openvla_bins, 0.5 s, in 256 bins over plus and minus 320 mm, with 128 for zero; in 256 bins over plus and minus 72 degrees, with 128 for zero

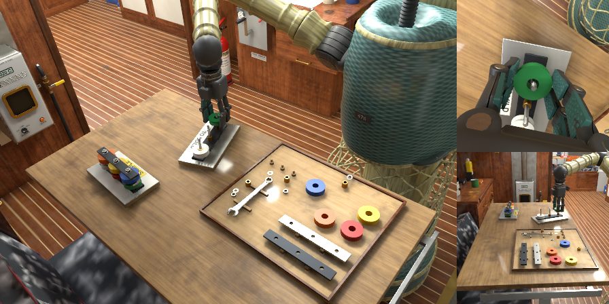R -38 -114 1273, 9 76 65, 87 26 -42, 49. Camera 1653, -9 -76 -64

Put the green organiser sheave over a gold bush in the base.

128 130 130 128 128 128 94
